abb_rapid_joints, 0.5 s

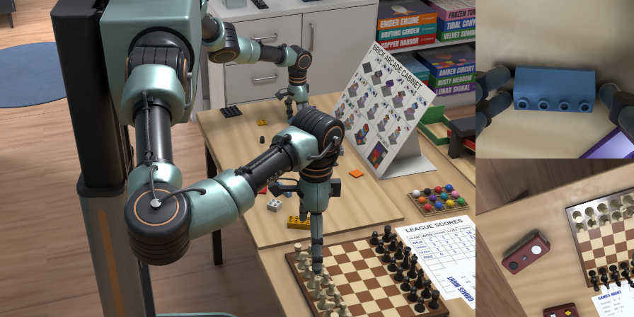R joints -3 72 133 74 -100 -49, 350 -358 326, 0 0 -100, 0 100 0, 126, tips 0 -75 146, 12 74 147, -12 74 147. L joints 16 41 43 42 -70 -96, 403 617 30, 0 0 -100, -43 90 0, 73, tips 0 46 146, 12 -44 147, -12 -44 146. Torso joints 767. Base. Camera 232 -1289 1107, -2 84 -54, 100 0 -3
T_ROB_R: MoveAbsJ [-3.5,72.0,133.0,74.4,-99.5,-48.9], vmax, fine, tool0;
T_ROB_R: g_MoveTo 126.1;
T_ROB_R: Set_thumb [0.0,-74.9,145.6];
T_ROB_R: Set_index [11.5,73.6,146.7];
T_ROB_R: Set_middle [-11.5,73.6,146.7];
T_ROB_L: MoveAbsJ [15.9,41.4,42.9,42.5,-70.0,-95.7], vmax, fine, tool0;
T_ROB_L: g_MoveTo 72.7;
T_ROB_L: Set_thumb [0.0,45.8,145.8];
T_ROB_L: Set_index [11.5,-44.1,146.8];
T_ROB_L: Set_middle [-11.5,-44.0,146.4];
Set_torso [767.5];
Set_base [0.0,0.0,0.0];

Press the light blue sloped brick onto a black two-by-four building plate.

T_ROB_L: MoveAbsJ [15.9,41.4,42.9,42.3,-69.9,-95.6], vmax, fine, tool0;
T_ROB_L: g_MoveTo 61.7;
T_ROB_L: Set_thumb [0.0,40.2,145.9];
T_ROB_L: Set_index [11.5,-37.3,146.8];
T_ROB_L: Set_middle [-11.5,-37.2,146.4];
Set_base [0.1,0.0,0.0];
